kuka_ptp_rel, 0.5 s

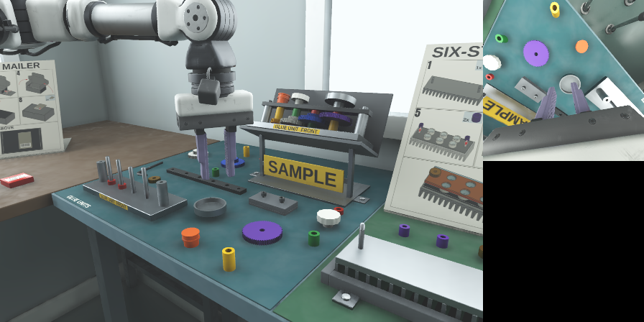R joints -42 97 90 127 84 87 51, 598 -140 89, 0 1 -100, -70 71 0, 30. Torso joints 632. Base. Camera 165 -443 269, 82 49 -30, 50 -87 -4

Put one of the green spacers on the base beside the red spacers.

PTP_REL {A1 19.14, A2 -1.04, A3 2.95, A4 -10.18, A5 1.44, A6 -1.39, A7 -8.86}
